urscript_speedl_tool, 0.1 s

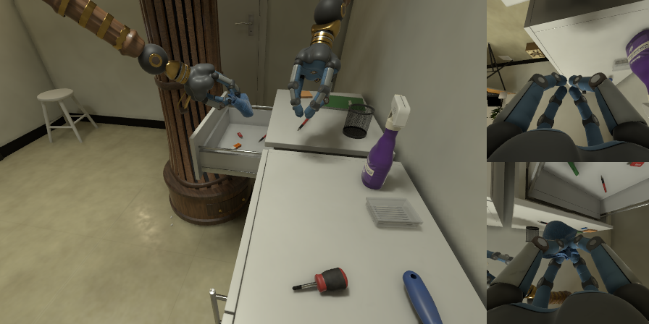R -40 307 812, 77 53 34, 5 -59 81, 6, tips 0 -12 178, 14 -1 179, -2 13 176, -19 2 179. L 167 267 607, -26 77 -59, 86 46 21, 13, tips 0 16 179, 16 0 179, -1 -16 179, -17 0 179. Camera 1223, 0 59 81, 100 1 0

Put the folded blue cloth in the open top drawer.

speedl(in_tool([0.079, 0.123, 0.111, -0.21, 0.50, -0.29]), a=5) # right
rq_move(255) # right
set_thumb([0.000, 0.000, 0.000]) # right
set_index([0.000, 0.000, 0.000]) # right
set_middle([0.000, 0.000, 0.000]) # right
set_ring([0.000, 0.000, 0.000]) # right
speedl(in_tool([0.000, 0.000, 0.000, 0.00, 0.00, 0.00]), a=5) # left
rq_move(238) # left
set_thumb([0.000, 0.000, 0.000]) # left
set_index([0.000, 0.000, 0.000]) # left
set_middle([0.000, 0.000, 0.000]) # left
set_ring([0.000, 0.000, 0.000]) # left
